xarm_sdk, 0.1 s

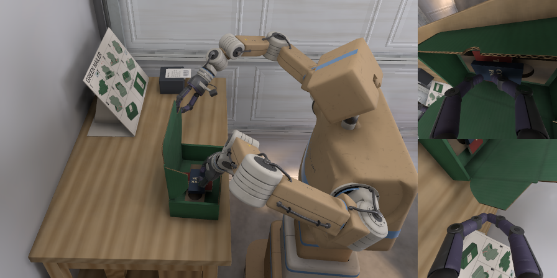R 556 -230 988, 54 63 -56, 37 43 83, 0, tips 0 -6 145, 0 5 145. L 450 -23 886, 42 -40 -81, 17 92 -36, 13, tips 0 15 146, 0 -15 147. Base. Camera 352 833 1825, 6 -74 -67, -100 -9 1
right.set_servo_cartesian([556.3, -230.4, 987.8, 124.3, -0.1, 139.5])
right.set_gripper_position(0)
right.move_thumb(0.0, -6.2, 144.7)
right.move_index(0.0, 4.6, 145.2)
left.set_servo_cartesian([449.8, -23.2, 886.4, -156.0, 27.1, -179.2])
left.set_gripper_position(88)
left.move_thumb(0.0, 14.6, 145.8)
left.move_index(0.0, -15.1, 146.6)
base.move(0.0, 0.0, 0.0)

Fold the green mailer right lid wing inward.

right.set_servo_cartesian([546.7, -209.8, 983.2, 124.2, 0.2, 139.0])
right.set_gripper_position(2)
right.move_thumb(0.0, -3.2, 142.7)
right.move_index(0.0, -0.4, 142.1)
left.set_servo_cartesian([449.0, -22.8, 882.4, -156.0, 26.8, -179.2])
left.set_gripper_position(144)
left.move_thumb(0.0, 23.5, 148.8)
left.move_index(0.0, -15.0, 146.6)
base.move(-0.1, 0.0, 0.0)
